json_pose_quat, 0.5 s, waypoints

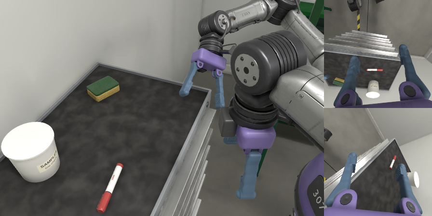R 463 -189 1112, 20 81 -55, 86 12 50, 100. L 439 74 1185, 0 0 -100, 0 100 0, 100. Camera 577 383 1600, -1 -74 -67, -100 2 0
{"right": {"position": [0.463, -0.189, 1.112], "rotation": [0.160, -0.489, -0.731, -0.448], "gripper": 0.100}, "left": {"position": [0.439, 0.074, 1.185], "rotation": [0.000, -0.001, 1.000, 0.000], "gripper": 0.100}}

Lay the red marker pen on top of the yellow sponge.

{"right": {"position": [0.620, -0.087, 1.077], "rotation": [0.200, -0.653, -0.638, -0.355], "gripper": 0.046}}
